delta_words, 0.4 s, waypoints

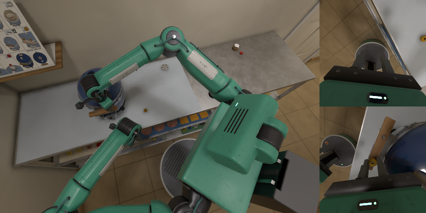R -276 716 320, -1 100 0, -75 0 67, 23. L -143 821 179, -1 100 0, 45 1 89, 46. Base. Camera 940, -1 91 41, 100 1 0

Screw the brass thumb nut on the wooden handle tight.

R left 1 near 1 ccw 46 open 14 L up 1 tipaway 0 B500500500
